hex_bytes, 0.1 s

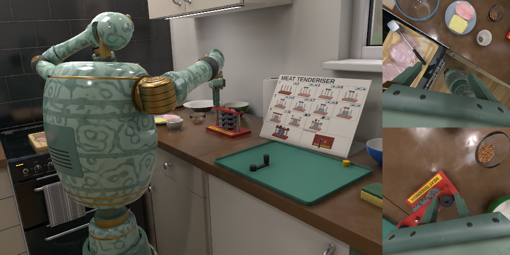R 101 317 1526, -1 100 0, -13 0 99, 37. L -391 162 1542, 18 96 23, 78 0 -62, 110. Base. Camera 446, -2 27 96, 100 6 0

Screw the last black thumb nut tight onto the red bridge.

7FD7FA7FE809805548A9C800800800800800800000800800800
